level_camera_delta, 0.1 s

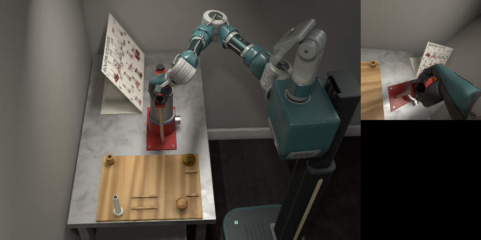R -80 1145 1127, 0 100 0, -73 0 68, 22, tips 14 29 124, 24 64 124, 6 68 124, -10 43 56, -22 42 51. Base. Camera 1428, 0 75 67, 100 0 0

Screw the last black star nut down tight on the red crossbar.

R500500500500520499485t506522492i498492498m499490497r500500500l500500500 B500500500
